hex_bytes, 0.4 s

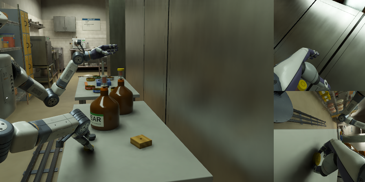R -220 465 970, 41 83 38, -68 0 73, 26, tips 15 17 124, 15 73 125, 6 44 73, -10 41 65, -21 39 59. L -157 58 1502, 93 0 -36, -33 36 -87, 96, tips 15 12 123, 21 -106 124, 4 -106 125, -13 -107 122, -28 -104 102. Camera 479, 0 21 98, 100 0 0

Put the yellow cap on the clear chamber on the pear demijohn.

7C48037AF800800800E557FE8387F88057D27F78018017DE8018007DF8087FF7DD800800800800800800000800800800800800800800800800800800800800800800
